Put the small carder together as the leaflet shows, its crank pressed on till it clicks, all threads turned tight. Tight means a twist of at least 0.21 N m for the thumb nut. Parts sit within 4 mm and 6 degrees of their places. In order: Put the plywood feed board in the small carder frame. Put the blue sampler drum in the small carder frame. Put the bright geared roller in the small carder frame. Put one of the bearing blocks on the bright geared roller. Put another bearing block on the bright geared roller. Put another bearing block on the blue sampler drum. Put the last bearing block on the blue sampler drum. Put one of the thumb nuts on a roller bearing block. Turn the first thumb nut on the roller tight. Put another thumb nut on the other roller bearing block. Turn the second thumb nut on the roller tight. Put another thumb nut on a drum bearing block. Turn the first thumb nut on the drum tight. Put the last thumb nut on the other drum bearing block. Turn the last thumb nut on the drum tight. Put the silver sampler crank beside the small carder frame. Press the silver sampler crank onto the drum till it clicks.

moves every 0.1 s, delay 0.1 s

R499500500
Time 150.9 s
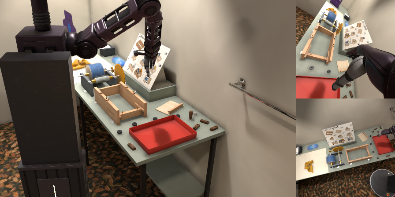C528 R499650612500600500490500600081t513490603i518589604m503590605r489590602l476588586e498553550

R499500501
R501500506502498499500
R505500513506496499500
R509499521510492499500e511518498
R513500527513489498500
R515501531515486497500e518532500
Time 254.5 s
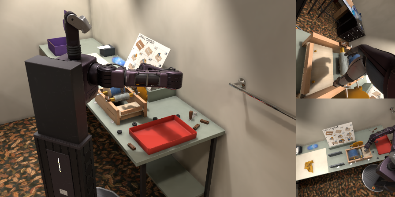C528 R478700649504596527404497526074t512496605i520582606m505582605r492534555l482533550e530646574

R546508487498527500500
R546509487498527500500
R546509487499526500500
R546510487499526500500
R547511487498527501500
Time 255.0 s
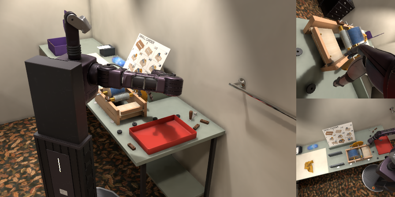C528 R502704642514597520425498566074t512496605i520582606m505582605r492534555l482533550e527645556

R546512487498527501500
R545512487499526500500
R545512486499526500500
R545512486499527501500
R545513486499527501500
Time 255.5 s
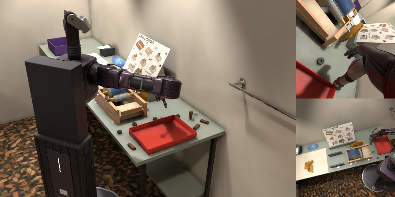C528 R526710635519598509463499593074t512496605i520582606m505582605r492534555l482533550e524643548

R544514486499527501500
R544514485499527501500
R543515485499527501500
R543516485500527500500
R542516485500527500500
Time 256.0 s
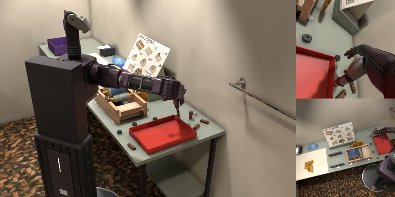C528 R548718627518598499509500600074t512496605i520582606m505582605r492534555l482533550e524643548

R541516485500528501500
R538516486500527501500
R534516487500526501500
R525514490500520501500
R516510494500513500500
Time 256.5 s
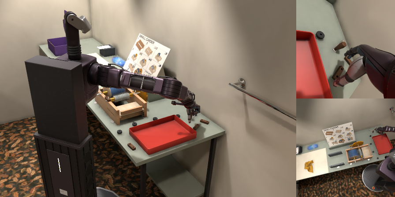C528 R567726619513599492552500586074t512496605i520582606m505582605r492534555l482533550e526646553

R507505498500506499500
hold
hold
R498500501500500500500
hold
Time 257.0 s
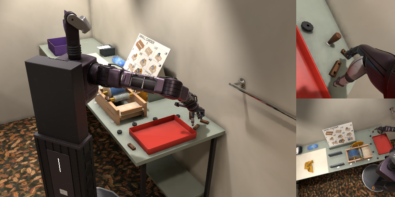C528 R570728618513599491558500581074t512496605i520582606m505582605r492534555l482533550e526646554

R499502501t500505500i500496500m500495500
R500506501
R501511501499499500500m500495500
R501515501t500504500i500497500m500495500
R501515501500499500500t500504500i500497500m500495500
